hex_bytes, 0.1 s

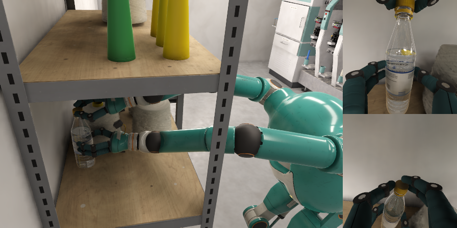R -272 396 729, -97 24 -10, -17 -29 94, 18, tips 0 -18 144, 12 11 143, -12 23 147. L -271 516 734, -100 0 1, 1 -2 100, 51, tips 0 34 145, 12 -34 146, -12 -34 147. Camera 615, 1 48 87, 100 -3 0

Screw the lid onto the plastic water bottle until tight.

800800800800800800FB68007EA80B800812807800817801800800800800800800B5A800800800800800800800800800
